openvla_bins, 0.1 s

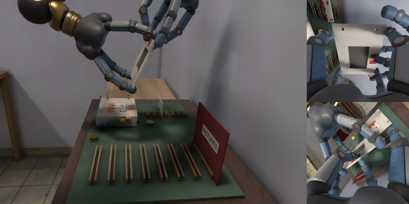R -2 -173 596, -48 84 24, 87 42 27, 6, tips 0 -12 178, 116 0 177, 1 13 179, -116 0 176. L -36 -120 612, 88 40 27, 24 -84 48, 185, tips 0 107 179, 96 -1 181, 3 -98 180, -100 2 180. Base. Camera 1217, 5 -94 -34

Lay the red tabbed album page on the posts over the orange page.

130 126 127 128 128 128 6 128 128 128 128 128 128 128 128 128 128 128 128 128 128 128 128 128 128 223 128 128 128 128 128 128 128 128 128 128 128 128 128 128 128
